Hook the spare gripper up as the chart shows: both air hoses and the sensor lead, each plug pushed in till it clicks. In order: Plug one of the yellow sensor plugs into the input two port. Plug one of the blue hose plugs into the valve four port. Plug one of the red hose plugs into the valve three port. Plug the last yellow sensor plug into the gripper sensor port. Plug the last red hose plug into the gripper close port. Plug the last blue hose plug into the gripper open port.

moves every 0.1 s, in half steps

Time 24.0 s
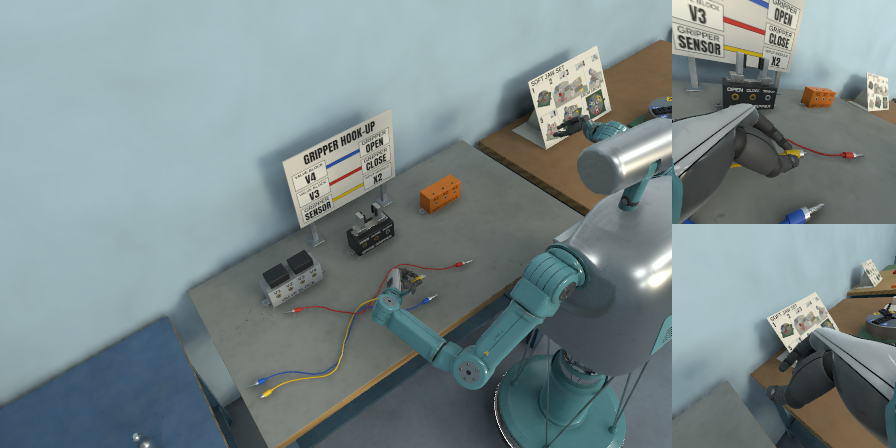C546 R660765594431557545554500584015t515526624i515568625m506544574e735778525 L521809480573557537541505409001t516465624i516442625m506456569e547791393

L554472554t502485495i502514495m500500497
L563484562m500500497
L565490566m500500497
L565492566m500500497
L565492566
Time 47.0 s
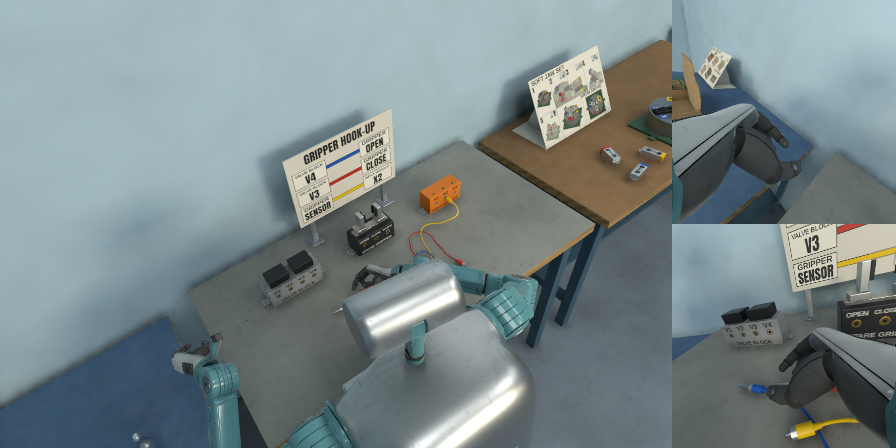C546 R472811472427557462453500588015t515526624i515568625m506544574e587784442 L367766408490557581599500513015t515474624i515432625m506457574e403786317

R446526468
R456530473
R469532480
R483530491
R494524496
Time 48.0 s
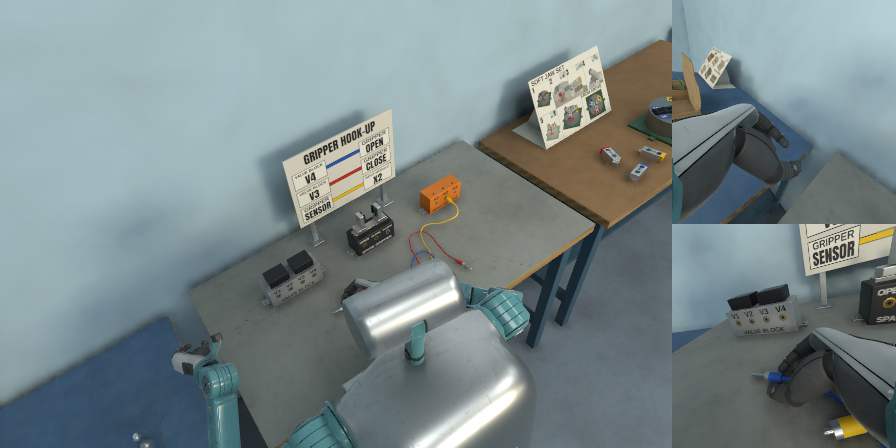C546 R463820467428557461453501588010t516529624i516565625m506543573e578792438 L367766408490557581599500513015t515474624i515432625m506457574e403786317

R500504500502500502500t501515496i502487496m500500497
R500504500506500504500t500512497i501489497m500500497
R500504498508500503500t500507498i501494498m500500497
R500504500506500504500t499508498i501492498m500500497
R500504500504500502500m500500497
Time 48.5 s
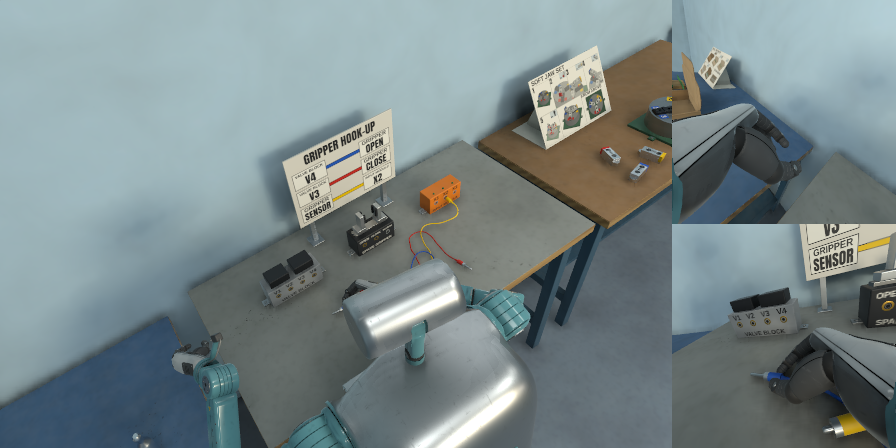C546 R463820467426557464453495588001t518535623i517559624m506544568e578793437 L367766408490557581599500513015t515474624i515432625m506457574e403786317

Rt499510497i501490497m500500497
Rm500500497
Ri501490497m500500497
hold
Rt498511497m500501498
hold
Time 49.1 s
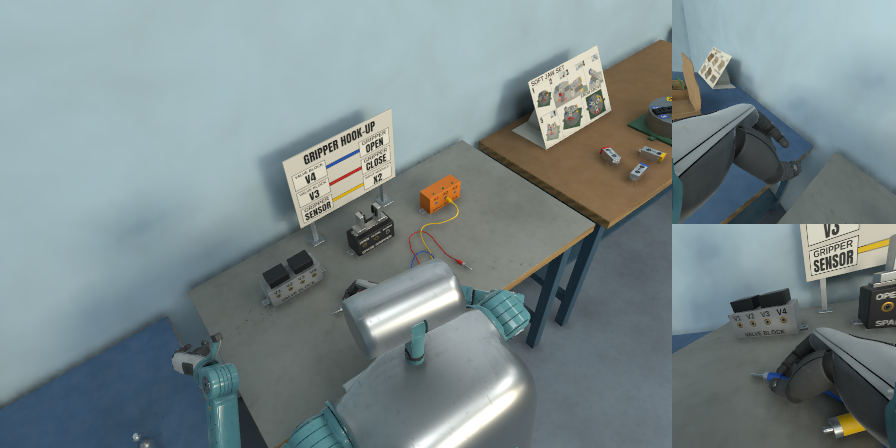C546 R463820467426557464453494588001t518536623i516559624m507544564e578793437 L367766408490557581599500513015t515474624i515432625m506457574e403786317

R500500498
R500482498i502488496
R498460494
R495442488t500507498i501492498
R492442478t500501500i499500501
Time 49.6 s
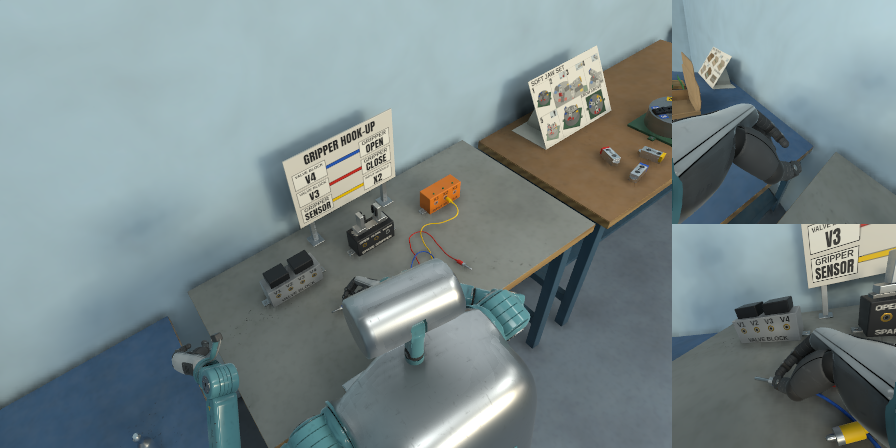C546 R463813465427558464453495588000t515541622i517553622m507545563e578793437 L367766408490557581599500513015t515474624i515432625m506457574e403786317

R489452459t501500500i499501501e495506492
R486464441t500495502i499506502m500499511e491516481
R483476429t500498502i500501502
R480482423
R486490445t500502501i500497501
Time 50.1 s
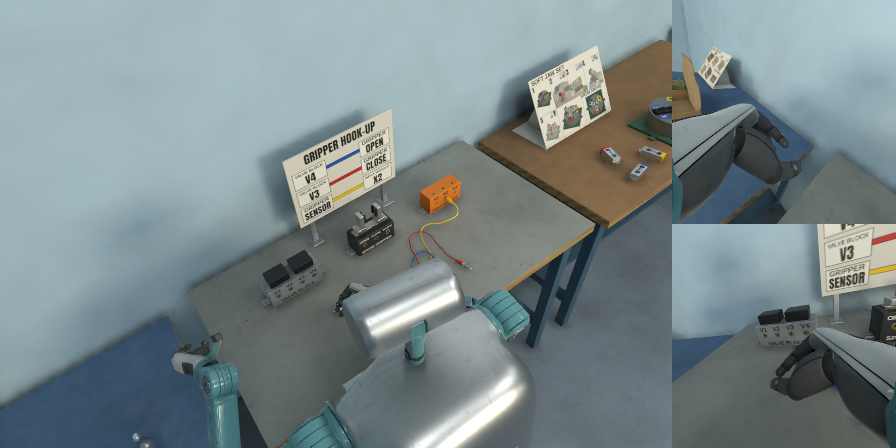C546 R459804450426557464453495588000t515538624i516557626m507543573e575798430 L367766408490557581599500513015t515474624i515432625m506457574e403786317

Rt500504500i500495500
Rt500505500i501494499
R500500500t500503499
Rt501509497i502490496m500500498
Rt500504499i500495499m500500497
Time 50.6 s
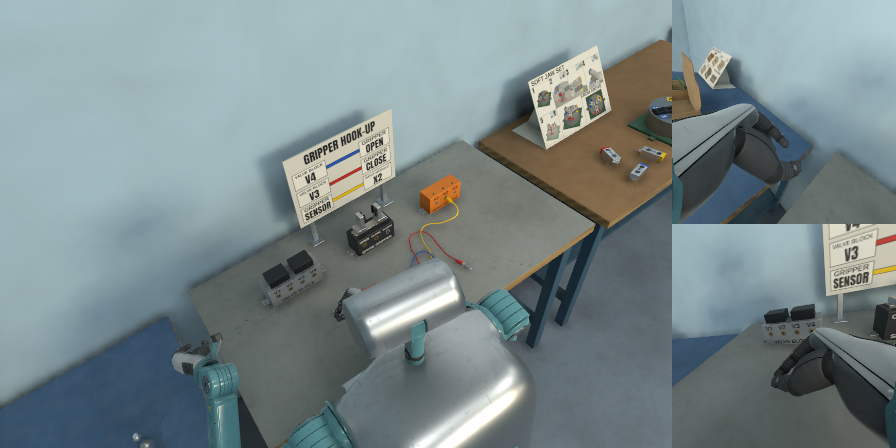C546 R458803447426557464453495588000t515541624i517553626m507544574e574799428 L367766408490557581599500513015t515474624i515432625m506457574e403786317

Rt500504499i500496499m500500497
Rm500500497
Rt501505498i501494498m500500497
R509494513t500503499i500498500m500500498
R525486534496504498500t500496500i499507501m500500501
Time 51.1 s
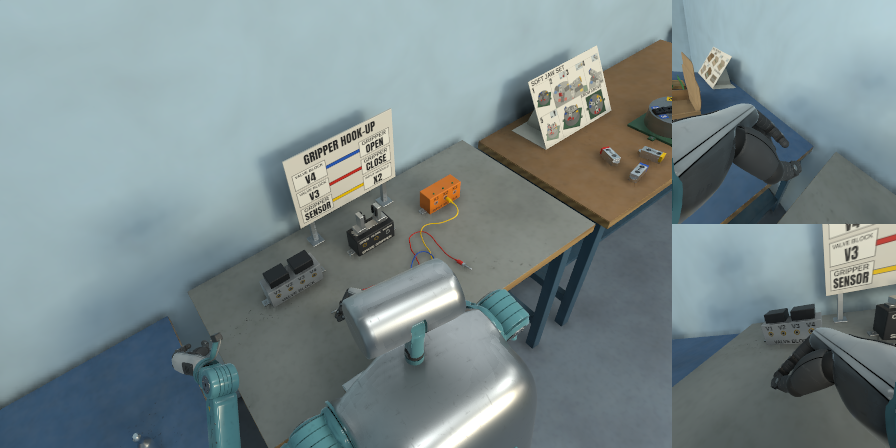C546 R458803447426557464453495588000t515539625i517550625m507544569e575799429 L367766408490557581599500513015t515474624i515432625m506457574e403786317

R540482557494504496500t500488500i499516501m500500505
R552486577494504496500t500486500i498518501m500500505
R558504586496504498500i499513500
R556530582
R547540569498502500500i500501499
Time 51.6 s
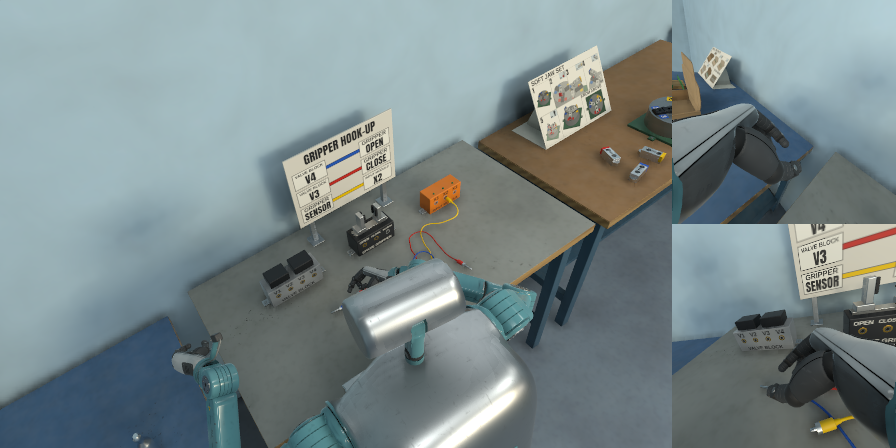C546 R471802465426558464456499590015t515526625i515568626m507544574e586788438 L367766408490557581599500513015t515474624i515432625m506457574e403786317

R536536552
R522526532
R511512513
hold
hold
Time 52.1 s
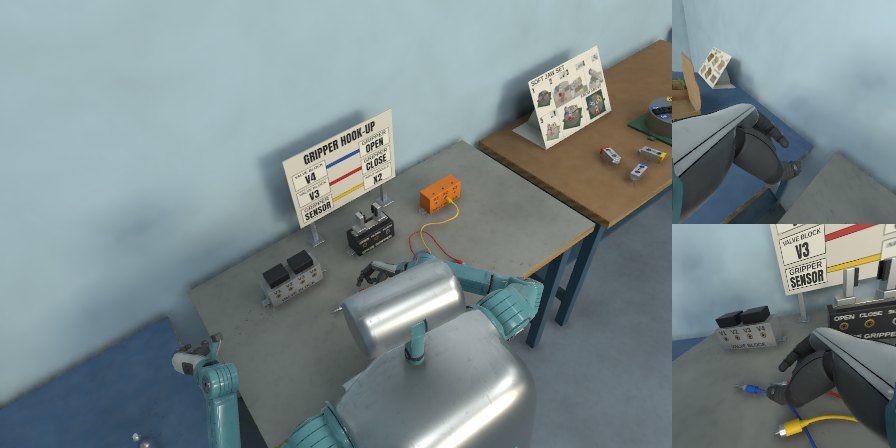C546 R477809475426557464456500590016t515525625i515568625m507544574e590785440 L367766408490557581599500513015t515474624i515432625m506457574e403786317

hold
R479510489
R457520481
R444524474
R444526472
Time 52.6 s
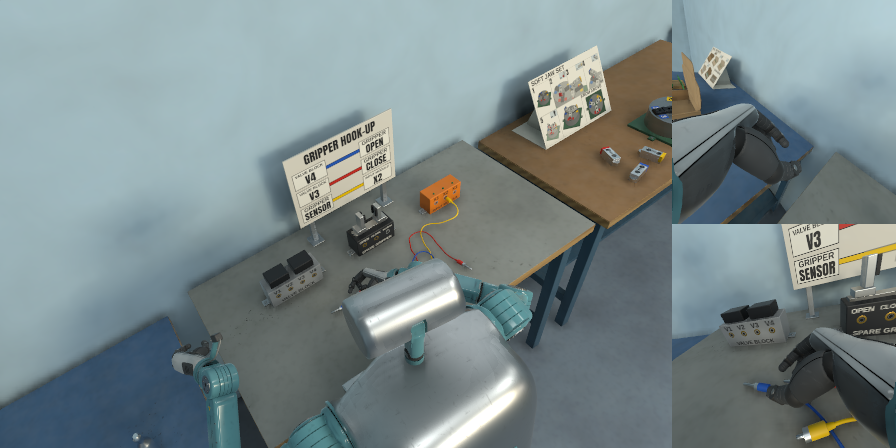C546 R468813470426557464456500590016t515525625i515568625m507544574e583790438 L367766408490557581599500513015t515474624i515432625m506457574e403786317

R452530477
R467532484
R483530491
R496524496
R500512500
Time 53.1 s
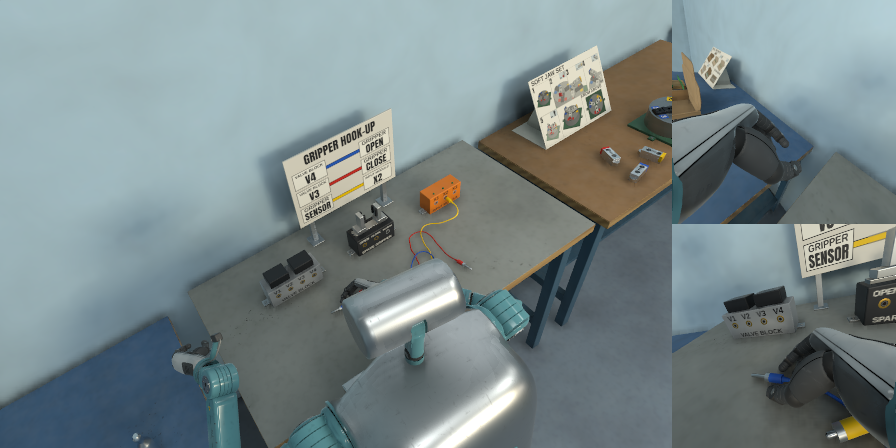C546 R462820467426557464456500590016t516525625i515568625m507544574e576795434 L367766408490557581599500513015t515474624i515432625m506457574e403786317

hold
R500504500
Rt499501500
Rt499504500i500498500
R500504500504500500500t499506500i500495500
R500506498506500502500t499506500
R500506498506500502500t499506500i500495500
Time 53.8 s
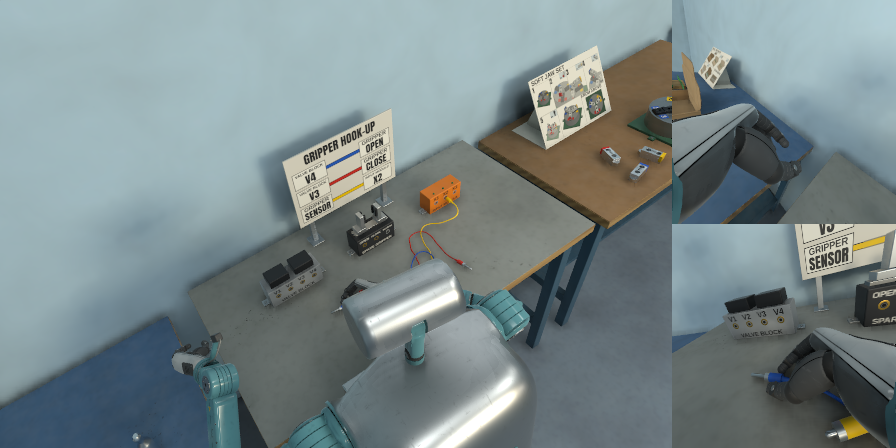C546 R462820467425557466456497590009t517530625i516564626m507544574e576795434 L367766408490557581599500513015t515474624i515432625m506457574e403786317

R500506500506500502500t498506500i500495500
R500506500504500502500t497506499i500495500
Rt497506499i500494500
Rt497506499i501494500
Rt498504499i501495499
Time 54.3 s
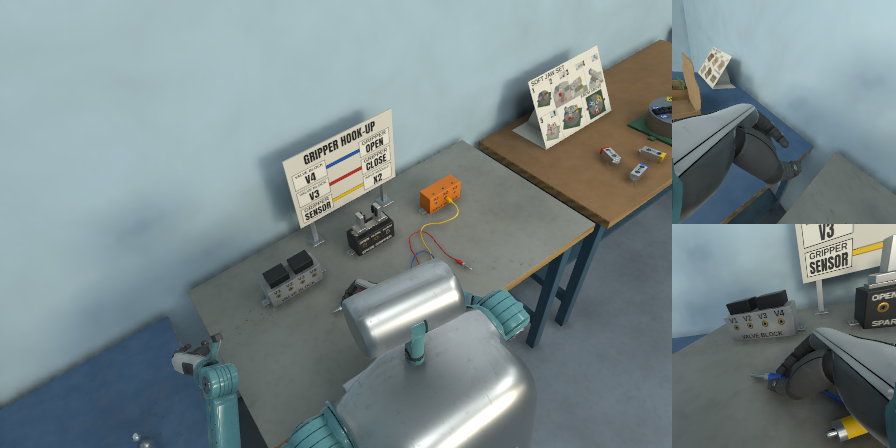C546 R462820467425557467456494590002t518535625i516560627m507544574e576796433 L367766408490557581599500513015t515474624i515432625m506457574e403786317

Rt498510497i501490496m500500498
Rt499515494i502485493m500500497
Rt499516494i503484494m500500497
Rt499516494i503483494m500500497
Rm500500497
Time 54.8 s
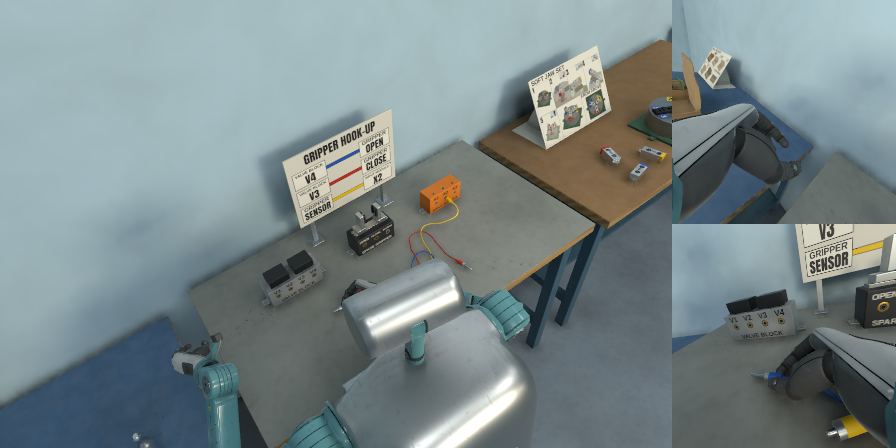C546 R462820467425557467456494590000t518536624i516559626m507544570e576796433 L367766408490557581599500513015t515474624i515432625m506457574e403786317

Rm500500497
R500502500
R500484498m500500497
R500462494
R497446484t499514496i502486495m500500497
R494446472t499509498i501490497m500500497e498502498
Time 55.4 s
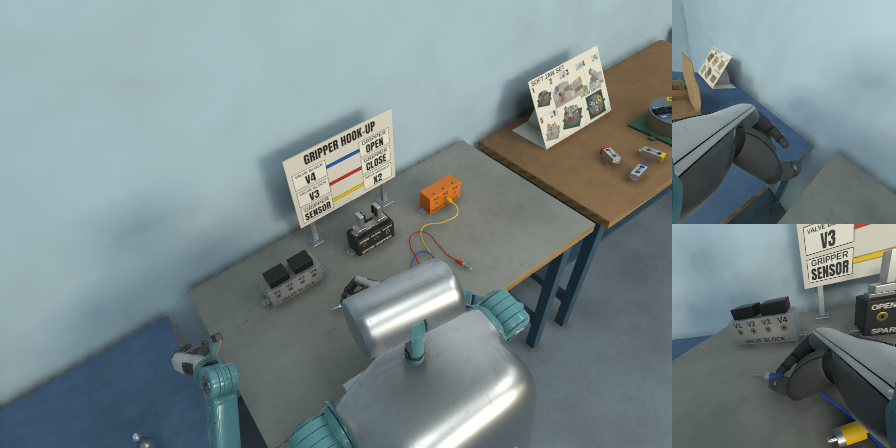C546 R462813466425557467456494590000t517536624i516559626m507544566e577796433 L367766408490557581599500513015t515474624i515432625m506457574e403786317

R487458453t499507498i501492498e493510486
R483472437t500509497i501491497m500501498
R483480429t501508497i502492497
R483484425
R481486425
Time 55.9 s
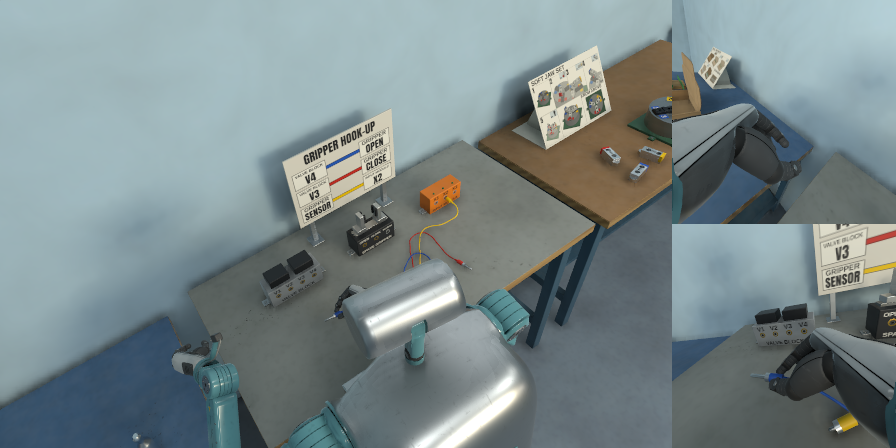C546 R458806449425557468457494590002t517535624i516559626m507545563e573801425 L367766408490557581599500513015t515474624i515432625m506457574e403786317

R483488429i501492498
R486492443
R489494461
R494496478
hold
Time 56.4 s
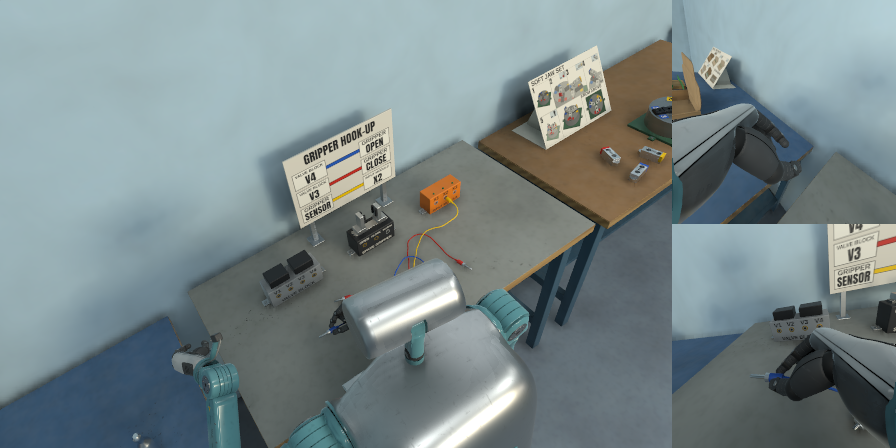C546 R455803436425557468457494590002t517536624i516560626m507545563e569805416 L367766408490557581599500513015t515474624i515432625m506457574e403786317

hold
hold
B500503500
Rt502507498m500500501 B500512500
B500525500
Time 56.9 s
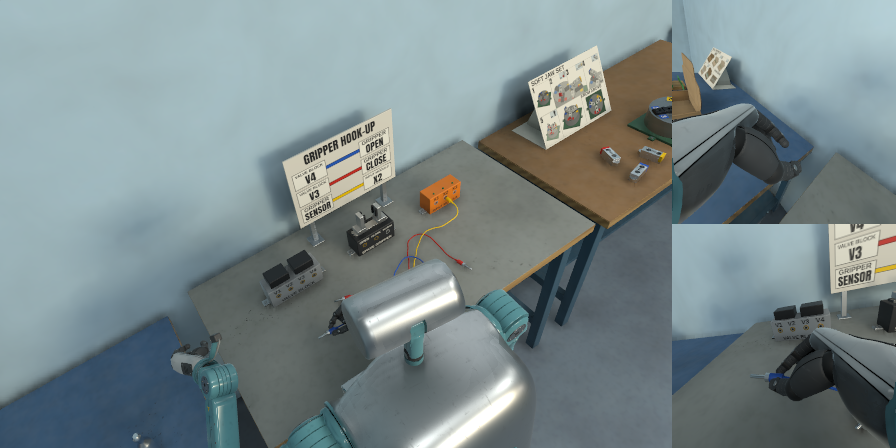C546 R454803436425557467457494590002t517536624i516560626m507545563e567805415 L366766408489557581599500513015t515474624i515432625m506457574e401786316

B500538501
B500548501
B500556500
B500560500
B501561501
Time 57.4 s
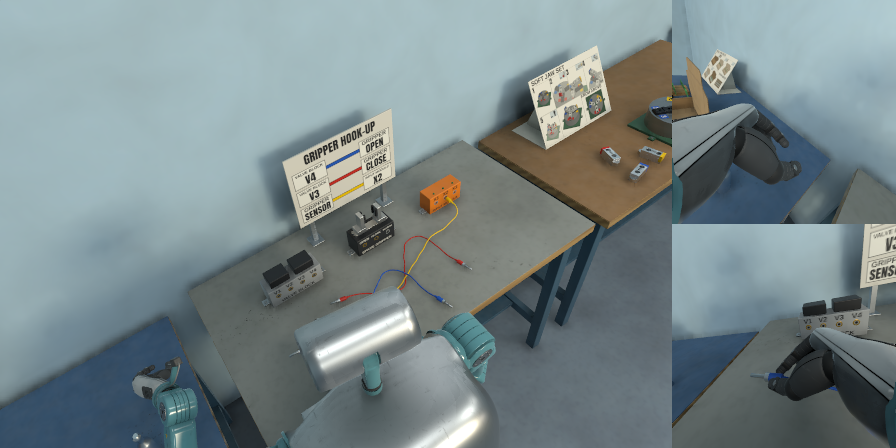C546 R434803423425557467457494590002t518536624i516559626m507545564e544805400 L345766394489557581599500513015t515474624i515432625m506457574e379786301

B501560501
B500556501
B500548500
B500538500
B500527500
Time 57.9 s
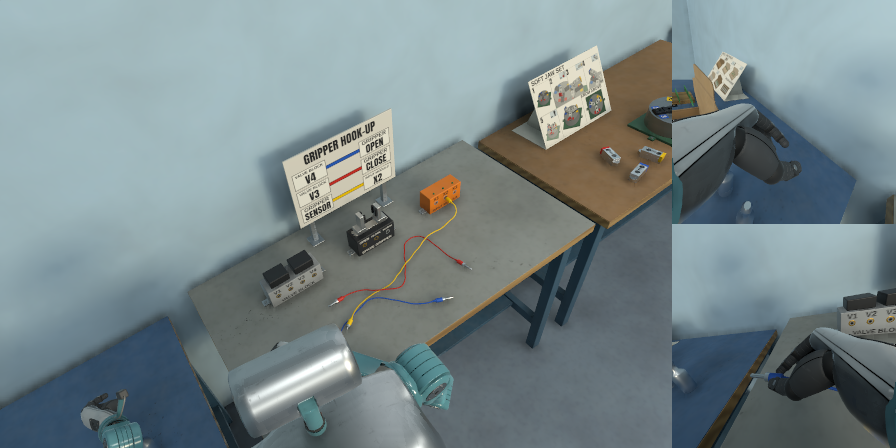C546 R407803406425557467456494590002t518536624i516559626m507545564e520805385 L319766377489557581599500513015t515474624i515432625m506457574e354786285

B500514500
hold
hold
hold
hold
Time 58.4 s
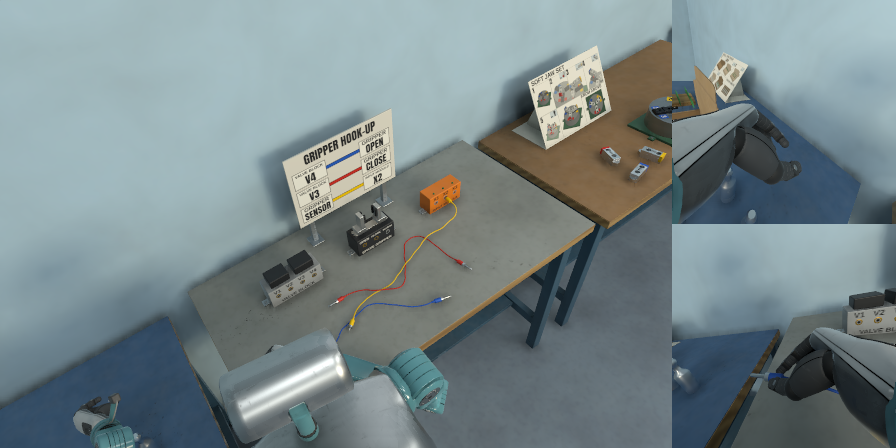C546 R403803403425557467456494590002t518536624i516559626m507545564e517805383 L315766375489557581599500513015t515474624i515432625m506457574e352786283

R498500498
hold
hold
R507494518500508500500
R515488537498518500500
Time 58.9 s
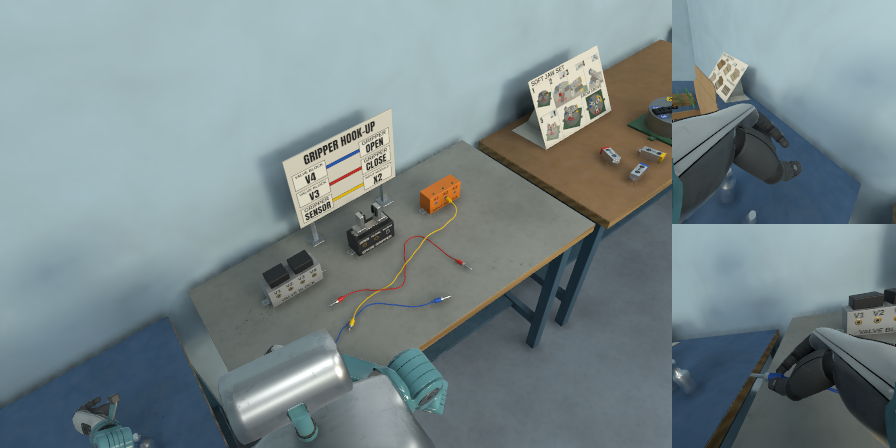C546 R403803405424557469458494591002t518536624i516559626m507545564e517806383 L315766375489557581599500513015t515474624i515432625m506457574e351786283

R520482557498526500500
R523476569498532500500
R525476574498536498500
R527476574496538498500t501509498i501490497
R531478572496538500500t500511497i501488496m500500499
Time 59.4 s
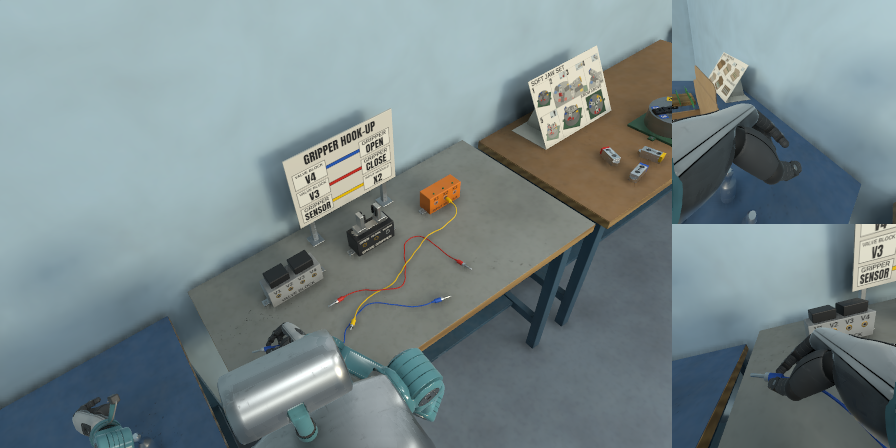C546 R409797423418557490486498599002t518536624i516559626m507545564e512807380 L315766375489557581599500513015t515474624i515432625m506457574e351786283

R533482570498538500500t501512496i502487495e480502499
R535488564500536498500t501514496i502486495e491496517
R536490560500536498500t501512496i502487496e493496517
R540494557498538500500t500511497i501489497e488500503
R544498553498538500500t500507498i501492498e492498505
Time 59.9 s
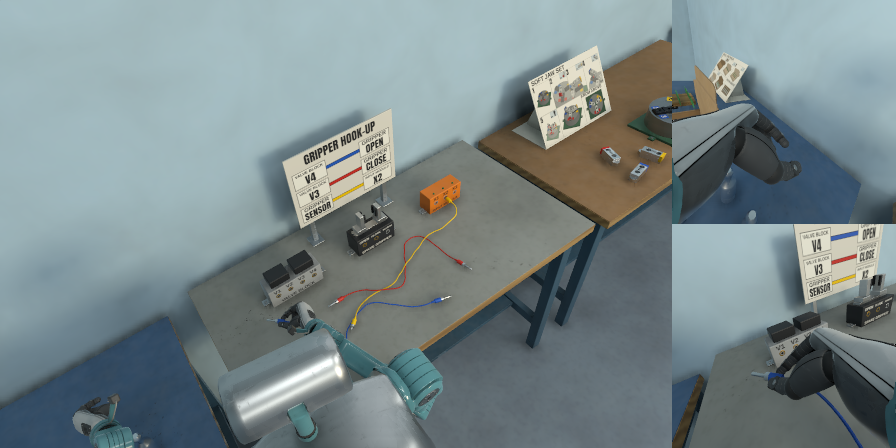C546 R418794440419557514517499599001t519536625i516559626m507545563e509807382 L315766375489557581599500513015t515474624i515432625m506457574e351786283

R546502549500536500500t500508498e501496512
R547504547500536500500i501492497e498498506
R549506545500538500500e490502495
R549508541500538500500i502491497e494500502
R549512539500538498500t500510497i502489497e503496514
